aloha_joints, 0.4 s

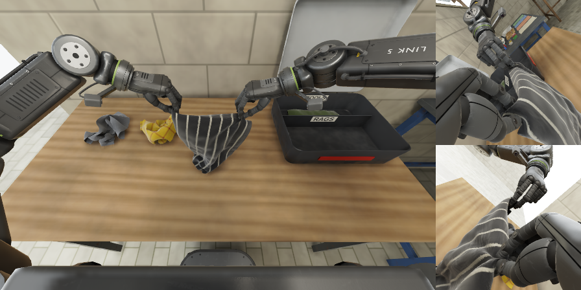R joints 130 46 -134 110 -10 34 105, 463 -72 255, 3 33 -94, 8 94 33, 0, tips 15 38 102, 19 47 105, 5 45 103, -9 36 47, -18 35 43. L joints 73 57 -57 110 117 -63 -39, 464 119 270, 9 -30 -95, -6 95 -31, 0, tips 15 -36 103, 21 -48 106, 5 -44 104, -9 -36 47, -18 -35 43. Torso joints 707. Base. Head 0 52. Camera 129 0 550, 61 0 -79, 0 -100 0
[1.280, 1.003, -0.996, 1.927, 2.042, -1.104, -0.675, 0.00, 0.015, -0.036, 0.103, 0.021, -0.048, 0.106, 0.005, -0.044, 0.104, -0.009, -0.036, 0.047, -0.018, -0.035, 0.043, 2.269, 0.803, -2.332, 1.917, -0.166, 0.598, 1.827, 0.00, 0.015, 0.038, 0.102, 0.019, 0.047, 0.105, 0.005, 0.045, 0.103, -0.009, 0.036, 0.047, -0.018, 0.035, 0.043, 0.707, 0.000, 0.000, 0.000, 0.000, 0.907]

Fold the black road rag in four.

[1.334, 1.005, -0.944, 1.914, 2.146, -1.147, -0.607, 0.00, 0.015, -0.052, 0.096, 0.018, -0.036, 0.101, 0.005, -0.039, 0.101, -0.009, -0.036, 0.047, -0.018, -0.035, 0.043, 2.340, 0.890, -2.236, 1.927, -0.239, 0.700, 1.990, 0.00, 0.015, 0.052, 0.095, 0.018, 0.038, 0.101, 0.004, 0.039, 0.100, -0.009, 0.036, 0.047, -0.018, 0.034, 0.043, 0.707, 0.000, 0.000, 0.000, 0.001, 0.907]
